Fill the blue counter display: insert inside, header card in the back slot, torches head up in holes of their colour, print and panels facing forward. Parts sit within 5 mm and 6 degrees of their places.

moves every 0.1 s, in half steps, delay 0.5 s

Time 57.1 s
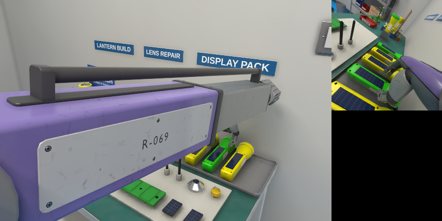C522 R554606436495600494420500560050t515515622i524580623m507580623r491532579l482532570e565552406

Rt500504500i500495500m500497500r500500498l501500500
Rt501513497i499491499m500491498r500499496l501499497
Rt502524493i499486498m499485497l501499496
Rt503527490i499485497m499484495r500499496l501499496
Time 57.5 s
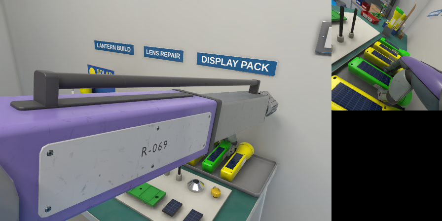C522 R553614436495600494420500560046t515517622i524579623m507577623r491532579l482532570e565560406

Rt502527491i499485497m499484495r500499496l502499496
Rt502527491m500484495r500499496l501500496
Rr500499496l501500496
Rt502528490r500499496l501500496
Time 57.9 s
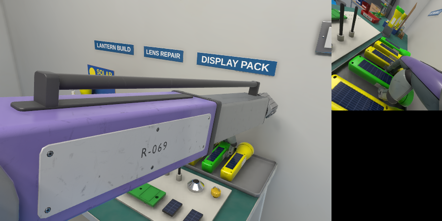C522 R553615436495600494420500560038t515521621i523574623m507574622r491531577l482532569e565560406

Rr500499496l501500496
Rr500499496l500500497
R501488497r500500496l500500498
R501474497r500500496
